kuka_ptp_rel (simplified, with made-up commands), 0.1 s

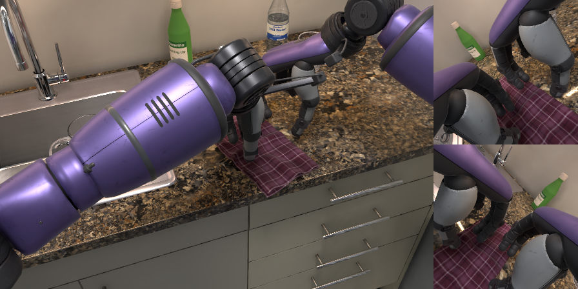R joints 49 14 -36 81 45 -76 1, 876 -90 55, -8 8 -99, 80 59 -2, 70, tips 26 34 218, 41 130 219, 11 130 219, -17 70 116, -37 69 104. L joints 60 17 -69 92 27 -83 73, 829 12 44, 1 -11 -99, -100 -8 0, 41, tips 26 -49 218, 41 -114 219, 11 -119 219, -17 -71 112, -37 -69 102. Torso joints 587. Camera 113 202 713, 73 -13 -67, -21 -98 -4

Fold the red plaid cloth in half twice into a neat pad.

R: PTP_REL {A1 -0.02, A2 0.02, A3 -0.01, A4 0.11, A5 -0.03, A6 -0.04, A7 0.06}
R: GRIP(69.6)
L: PTP_REL {A1 0.01, A2 0.04, A3 0.01, A4 0.06, A5 0.00, A6 -0.02, A7 0.01}
L: GRIP(49.7)
